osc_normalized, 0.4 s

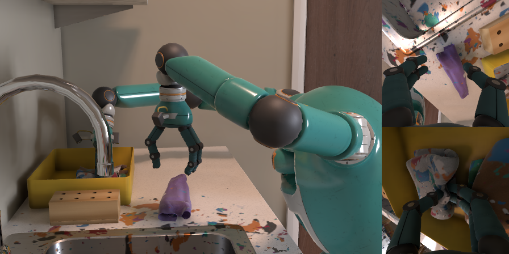R 667 6 34, 2 46 -89, 6 -89 -46, 4, tips 0 -11 144, 12 11 145, -12 11 145. L 473 238 133, 1 -1 -100, 86 -51 1, 69, tips 0 44 145, 12 -43 147, -12 -43 147. Base. Camera 501 1267 412, -6 -98 -18, -100 7 -1

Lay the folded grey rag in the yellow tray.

[0.004, -0.020, 0.014, -0.007, 0.000, 0.001, 1.00, 0.000, 0.000, 0.000, 0.000, 0.000, 0.000, 0.000, 0.000, 0.000, 0.000, 0.000, 0.000, 0.000, 0.000, 0.000, -0.11, 0.000, 0.000, 0.000, 0.000, 0.000, 0.000, 0.000, 0.000, 0.000, 0.000, 0.000, 0.000]
